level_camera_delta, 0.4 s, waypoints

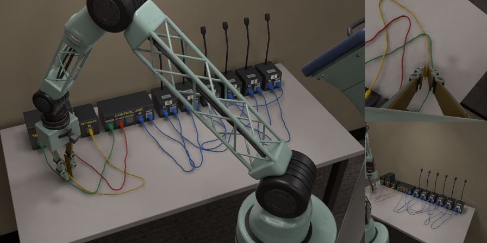R -406 1279 1206, 0 100 0, -69 0 -73, 13. Base. Camera 1317, 0 65 76, 100 0 0

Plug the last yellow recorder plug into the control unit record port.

R541463547499512500487 B500500500
